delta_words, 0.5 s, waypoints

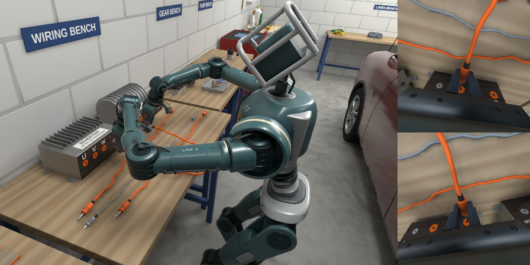R -196 608 1091, -25 96 9, -35 0 -94, 17. L -269 605 886, -24 97 8, -35 -1 -94, 17. Base. Camera 685, 3 50 86, 100 -6 0

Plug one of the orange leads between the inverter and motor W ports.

R left 6 down 5 away 5 tipaway 0 close 17 L left 10 down 7 tipaway 0 close 17
